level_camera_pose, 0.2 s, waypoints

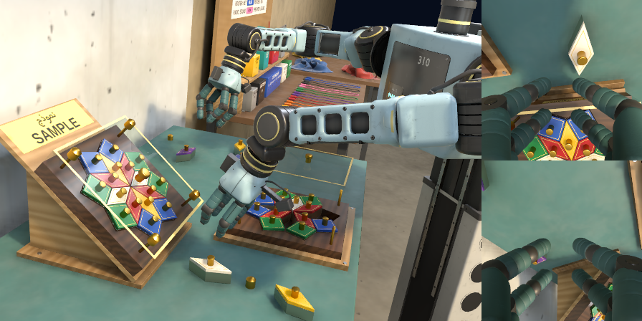R -41 349 1195, -30 91 -30, 70 0 -71, 21, tips 18 -18 131, 19 19 131, -19 18 132, -19 -19 131. L 4 417 778, -38 91 19, -44 0 -90, 20, tips 18 18 131, 19 -18 131, -19 -19 131, -19 18 131. Base. Camera 522, 4 36 93, 99 -10 0
R490587549470591470570500429021t500500500i500500500m500500500r500500500 L501604445462591519456500410020t500500500i500500500m500500500r500500500 B500500500

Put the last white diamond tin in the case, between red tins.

R490587549471591470571500430020r500501499 L496611439461591517461500408020i500501500 B500499501
